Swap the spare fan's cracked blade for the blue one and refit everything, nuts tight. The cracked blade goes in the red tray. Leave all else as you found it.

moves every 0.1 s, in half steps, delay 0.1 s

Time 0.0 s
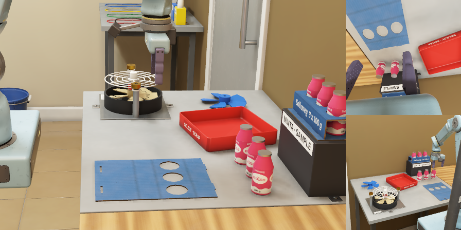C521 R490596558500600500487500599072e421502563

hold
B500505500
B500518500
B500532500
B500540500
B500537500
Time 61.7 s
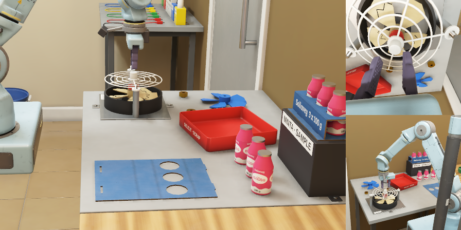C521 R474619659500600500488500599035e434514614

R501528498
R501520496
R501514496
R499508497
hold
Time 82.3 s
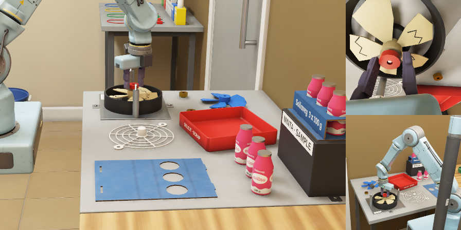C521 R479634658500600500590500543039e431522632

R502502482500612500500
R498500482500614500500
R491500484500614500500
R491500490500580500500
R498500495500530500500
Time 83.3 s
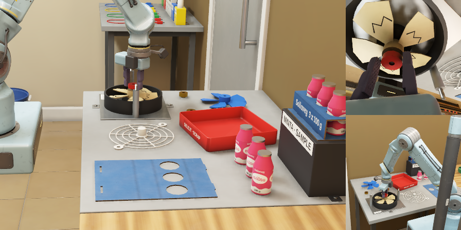C521 R478635653500600500580500440035e424523639

R502500507500450500500
R503500510500412500500e525492471
R502500511500392500492
R500500513500388500500
R498500512500388500500
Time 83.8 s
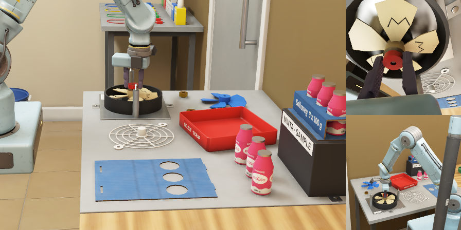C521 R478635656500600500600500504031e430522633

R496498511500386500500
R492498510500386500500
R491498507502386501500
R490498505502386501500
R489498502500388500500
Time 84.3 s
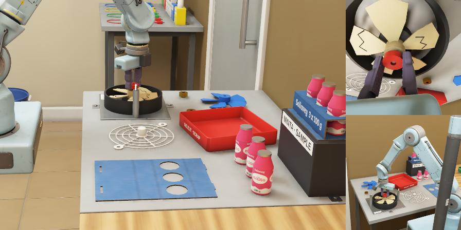C521 R475635659500600500544500590031e436521625

R489498500501386498500
R489498496503386499500
R489498494502384501500
R493498491500386500500
R495498490503388499500
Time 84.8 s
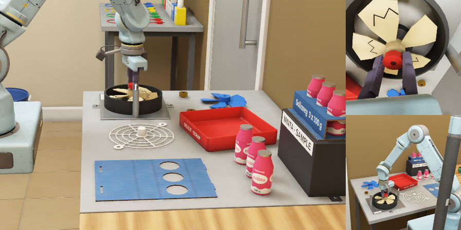C521 R472635659500600499442500581031e441520617

R496498488503388499500
R498498487500386500500
R501498485500386500500e531508456
R505498487502388501500
R507498488502386501500
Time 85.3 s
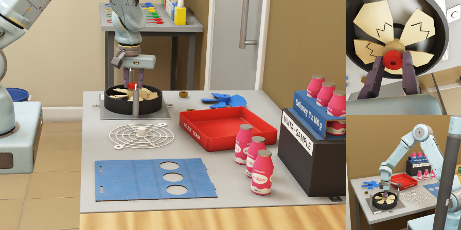C521 R470635655500600500401500488031e448522607

R510498489500388500500
R512498490500390500500
R513496492500394500500
R515496495500398500500
R511496498502416501500e527520467
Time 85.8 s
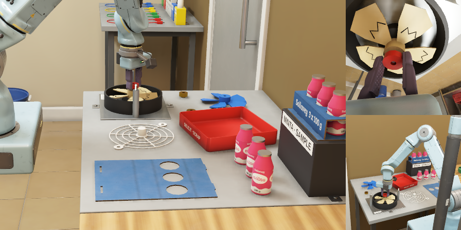C521 R472635652500600499451500413031e454525599

R507496498502458501500e516512478
hold
hold
hold
R499496496501506498510
